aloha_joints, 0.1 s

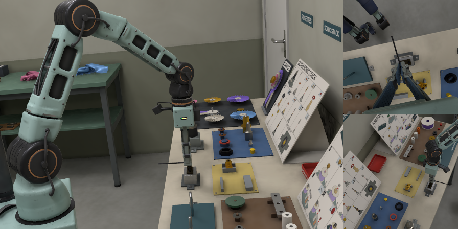R joints -24 24 -5 106 2 50 34, 465 159 81, -1 -1 -100, 27 96 -1, 3. Torso joints 274. Base. Camera 131 -1048 646, 23 92 -31, 96 -27 -10
[-0.417, 0.413, -0.080, 1.858, 0.037, 0.880, 0.590, 0.02, 0.274, 0.000, 0.000, 0.000]

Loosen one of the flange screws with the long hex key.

[-0.324, 0.410, 0.029, 1.865, -0.024, 0.872, 0.122, 0.00, 0.273, 0.000, 0.000, 0.000]
